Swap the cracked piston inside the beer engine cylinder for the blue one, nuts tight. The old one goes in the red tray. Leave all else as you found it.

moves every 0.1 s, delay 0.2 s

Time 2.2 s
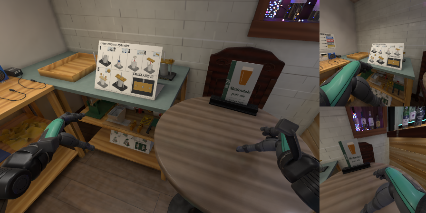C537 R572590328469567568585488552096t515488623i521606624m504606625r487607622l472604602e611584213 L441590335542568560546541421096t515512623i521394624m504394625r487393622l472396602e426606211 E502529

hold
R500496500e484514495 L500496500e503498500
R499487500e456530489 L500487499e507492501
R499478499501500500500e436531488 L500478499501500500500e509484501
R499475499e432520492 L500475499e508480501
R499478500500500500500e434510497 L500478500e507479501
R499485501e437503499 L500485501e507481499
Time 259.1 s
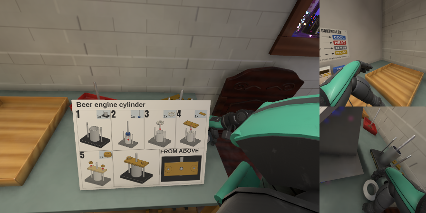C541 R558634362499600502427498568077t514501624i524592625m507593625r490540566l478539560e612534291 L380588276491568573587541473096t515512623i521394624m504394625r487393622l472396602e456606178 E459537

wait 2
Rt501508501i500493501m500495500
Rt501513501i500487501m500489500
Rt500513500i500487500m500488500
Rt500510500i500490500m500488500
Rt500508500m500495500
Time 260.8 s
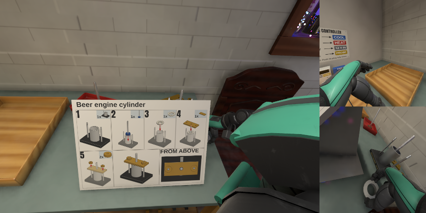C541 R558635358499600501427498568050t515514624i524578625m507579625r490540561l479540555e613535287 L380590271491568573587541473096t515512623i521394624m504394625r487393622l472396602e456608174 E459537

R500496500r500501497l500501498
R500490500
R500480500
R500471499
R499461501t501514498r499501499l500501499
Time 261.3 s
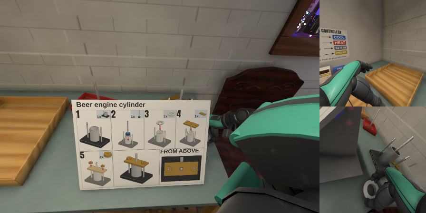C541 R559633358499600502427498568050t515513624i525577625m507579625r491541557l479541552e613534285 L380590271491568573587541473096t515512623i521394624m504394625r487393622l472396602e456608174 E459537

R497452503500502500500
R494447506500504501500
R492446508499506500500r500502499e501490488
R487450513499508500500
R482456519500512500500
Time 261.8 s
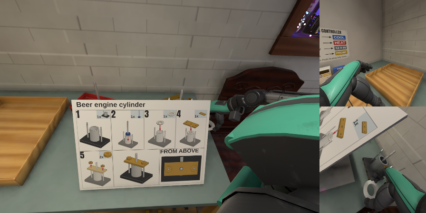C541 R557610363499600502429497570050t515514624i525577625m507579625r490541556l478542551e614526281 L380588276491568573587541473096t515512623i521394624m504394625r487393622l472396602e456606178 E459537

R477464524500516500500
R474469526500518500500
R473472527500519500500
R473475527501519500500
R472480527501519500500
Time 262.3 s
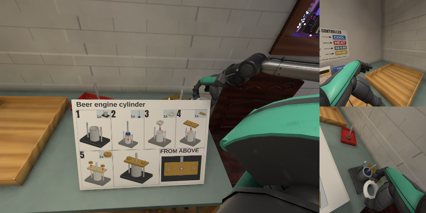C541 R548588372499600501447498585050t515514624i525577625m507579625r490543556l478542551e612522287 L380588276491568573587541473096t515512623i521394624m504394625r487393622l472396602e456606178 E459537

R473484527501519500500
R475493525500518500500
R478504522500516500500
R484515515501511500500
R492524507501505499500
